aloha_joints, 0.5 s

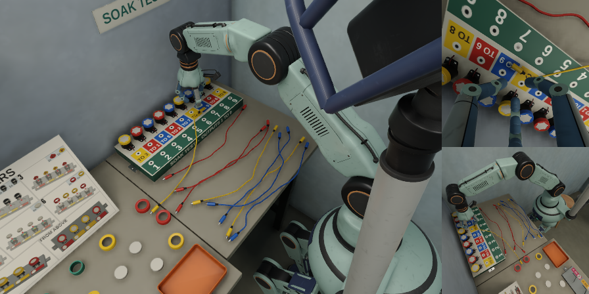R joints 6 40 59 0 69 -98, 615 -73 86, 1 -3 -100, -4 100 -3, 36, tips 0 -25 147, 23 14 147, -23 13 146. Torso joints 169. Base. Camera -1 489 781, 43 -49 -76, -77 -64 -3
[0.107, 0.702, 1.024, -0.004, 1.209, -1.718, 0.26, 0.000, -0.025, 0.147, 0.023, 0.014, 0.147, -0.023, 0.013, 0.146, 0.169, 0.000, 0.000, 0.000]

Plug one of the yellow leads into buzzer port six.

[0.112, 0.678, 1.080, -0.007, 1.182, -1.671, 0.26, 0.000, -0.025, 0.147, 0.024, 0.014, 0.146, -0.023, 0.013, 0.146, 0.169, 0.000, 0.000, 0.000]
